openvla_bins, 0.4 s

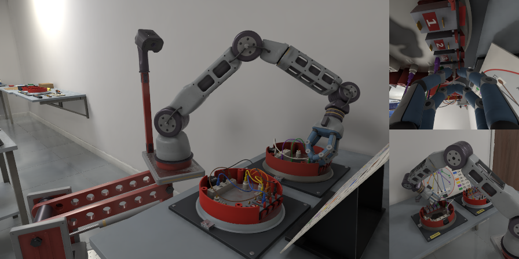R 407 96 862, -47 87 -16, 62 19 -76, 8, tips 18 -11 146, 18 13 147, -18 6 145, -18 -3 145. Base. Camera 414, -2 -96 -27

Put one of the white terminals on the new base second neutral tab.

127 129 127 128 128 128 18 128 128 128 128 128 128 128 128 128 128 128 128 128 128 128
